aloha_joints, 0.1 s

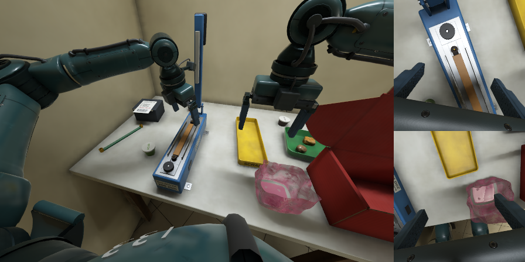R joints 115 29 -91 101 -66 96 -107, 408 -85 195, 0 0 -100, -1 -100 0, 110. L joints 104 45 -88 103 97 -86 25, 484 158 148, 20 -14 -97, -57 -82 0, 110. Torso joints 247. Base. Head 14 40. Camera 111 21 404, 74 19 -64, 25 -97 0
[1.818, 0.780, -1.544, 1.803, 1.688, -1.503, 0.431, 1.00, 2.012, 0.513, -1.593, 1.768, -1.154, 1.683, -1.861, 1.00, 0.247, 0.000, 0.000, 0.000, 0.251, 0.701]

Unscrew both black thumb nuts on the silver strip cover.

[1.791, 0.782, -1.527, 1.766, 1.691, -1.468, 0.303, 0.84, 2.017, 0.468, -1.600, 1.776, -1.145, 1.656, -1.723, 0.91, 0.247, 0.000, 0.000, 0.000, 0.251, 0.698]
